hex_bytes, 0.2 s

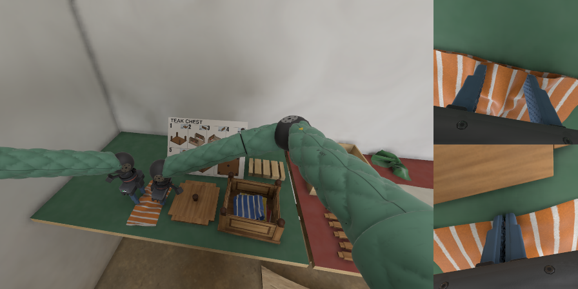R -246 717 514, -14 99 2, -16 0 -99, 3. L -355 702 531, 9 100 -1, 16 0 99, 48. Camera 731, 0 60 80, 100 0 0

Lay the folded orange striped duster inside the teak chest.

800800800800800800FFF80E80381A805875800911
